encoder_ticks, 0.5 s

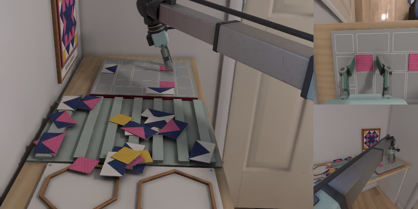R joints 16 92 275 258 -17 -102 -58, 949 -321 36, -25 -23 -94, -65 76 -1, 58. Torso joints 546. Base. Camera 141 730 510, 57 -70 -44, -76 -65 4
2226,3094,275,258,1849,885,1384,58,546,0,0,2048

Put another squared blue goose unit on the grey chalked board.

2185,3116,220,203,1830,905,1254,58,546,0,0,2048
